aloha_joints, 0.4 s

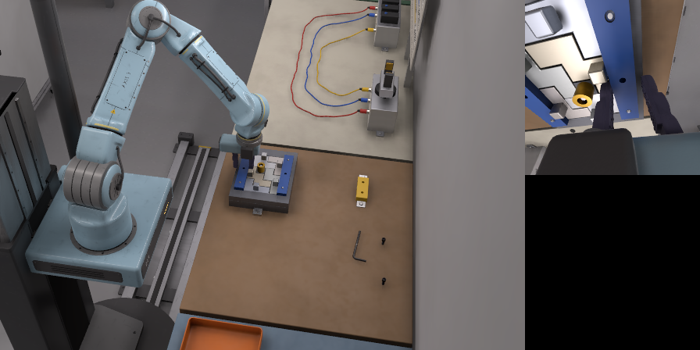R joints -84 51 -64 122 47 60 54, 390 265 905, 0 0 -100, -100 0 0, 32. Torso joints 531. Base. Camera 611 -1035 2163, -10 71 -70, 99 16 2
[-1.461, 0.885, -1.115, 2.132, 0.823, 1.049, 0.949, 0.44, 0.531, 0.000, 0.000, 0.000]

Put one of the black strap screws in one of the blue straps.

[-1.461, 0.878, -1.123, 2.125, 0.802, 1.059, 0.957, 0.44, 0.531, 0.000, 0.000, 0.000]
